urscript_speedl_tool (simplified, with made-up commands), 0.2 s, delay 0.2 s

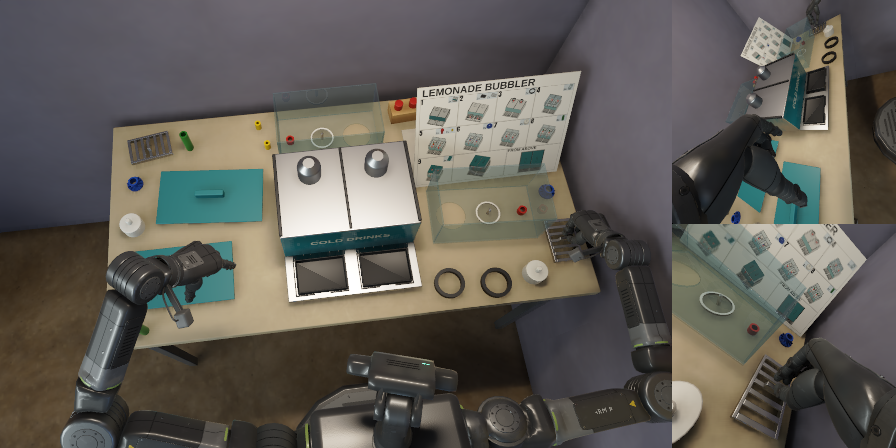R 625 1287 476, -2 100 9, -13 -9 99, 3, tips 14 37 124, 22 53 126, 4 56 125, -13 56 122, -28 57 109. L -251 1041 281, -5 100 -5, -74 -7 -67, 65, tips 15 8 124, 15 -101 125, 6 -43 74, -10 -40 66, -22 -39 59. Base. Camera 1343, 1 93 36, 100 -1 0

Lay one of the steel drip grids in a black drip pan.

right: speedl(in_tool([0.000, 0.000, 0.000, 0.00, 0.00, 0.00]), a=5)
right: rq_move(190)
right: set_thumb([0.005, 0.005, 0.000])
right: set_index([-0.001, -0.007, -0.002])
right: set_middle([0.000, 0.000, 0.000])
right: set_ring([0.000, 0.000, 0.000])
right: set_little([0.001, 0.012, 0.000])
left: speedl(in_tool([0.000, 0.000, 0.000, 0.00, 0.00, 0.00]), a=5)
left: rq_move(81)
left: set_thumb([0.000, 0.000, 0.000])
left: set_index([0.000, 0.000, 0.000])
left: set_middle([0.000, 0.000, 0.000])
left: set_ring([0.000, 0.000, 0.000])
left: set_little([0.000, 0.000, 0.000])
set_base([0.000, 0.000, 0.00])
